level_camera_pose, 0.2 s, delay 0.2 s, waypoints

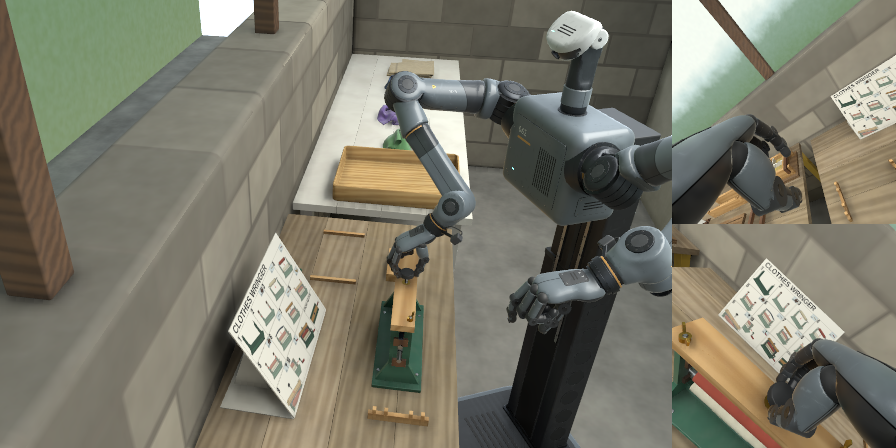R 210 966 1305, 1 100 0, -100 1 2, 29, tips 18 24 123, 26 70 124, 6 69 124, -14 43 56. L 357 716 824, -28 96 -2, 96 28 5, 26, tips 16 -18 124, 26 -75 125, 6 -44 75, -13 -40 67. Base. Camera 1225, 1 53 85, 100 -2 0
R552741576501600500400501502029t500500500i500500500m500500500r500500500 L589679456472596498596528505026t500500500i500500500m500500500r500500500 B500500500

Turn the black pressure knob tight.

R553741576501600501404500527015t503528491i499485496m500487495 L589679456472596498596528507025t499501500
